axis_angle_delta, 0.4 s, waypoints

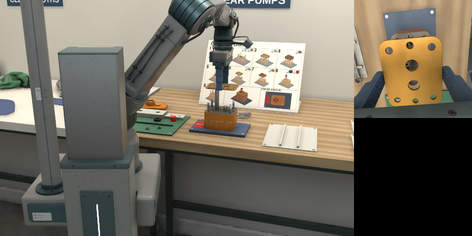R 332 -343 164, 0 0 -100, -95 30 0, 84. Camera -1068 -212 492, 95 2 -31, 2 -100 -1

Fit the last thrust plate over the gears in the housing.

position: 0.2 0.3 -0.3; rotation: 0.62 -0.77 0.12 0.1; gripper: 7.3
